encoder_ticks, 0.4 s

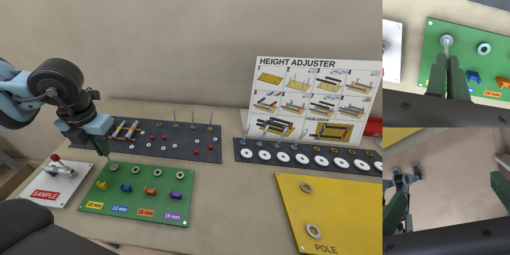R joints 58 125 -9 108 126 -98 10, 322 -500 1098, 0 0 -100, 0 -100 0, 110. L joints 133 77 -92 129 -83 95 -117, 390 345 904, 0 0 -100, 19 -98 0, 4. Torso joints 333. Base. Head 18 43. Camera 217 26 1239, 70 23 -68, 31 -95 0
2711,3469,1941,3280,3485,934,2161,110,3559,2923,997,3515,1105,3126,717,4,333,0,0,2048,2256,2534

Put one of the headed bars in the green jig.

2710,3469,1942,3280,3485,934,2161,110,3549,2925,993,3517,1094,3115,717,0,333,0,0,2048,2254,2533
